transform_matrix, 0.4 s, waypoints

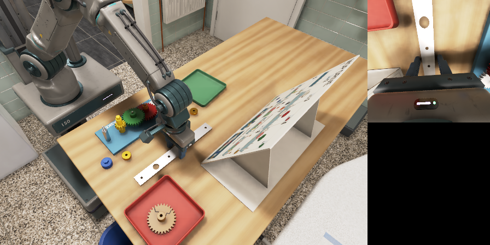R 619 91 15, 0 2 -100, -100 8 0, 44. Base. Camera 885 -177 617, -41 47 -78, 74 68 1
matrix: -0.076 -0.997 0.005 0.619 -0.997 0.076 0.018 0.091 -0.018 -0.003 -1.000 0.015; gripper: 0.044
base: 0.000 0.000 0.000

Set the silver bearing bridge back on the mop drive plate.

gripper: 0.000
base: 0.000 0.000 0.001
